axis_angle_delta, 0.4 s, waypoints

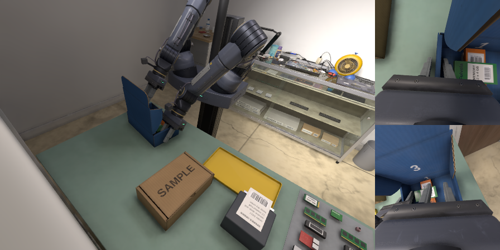R 487 -49 972, 57 -11 -81, -33 -94 -10, 29. L 532 105 849, 59 -10 -80, -17 -99 0, 28. Base. Camera 959 497 1405, -66 -42 -63, -60 80 10

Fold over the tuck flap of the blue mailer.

right position: -0.2 0.9 3.0; rotation: 0.57 -0.12 -0.81 17.3; gripper: 7.0
left position: -1.0 1.0 6.3; rotation: -0.55 0.71 -0.44 2.7; gripper: 6.8
base: 0.0 0.0 0.0
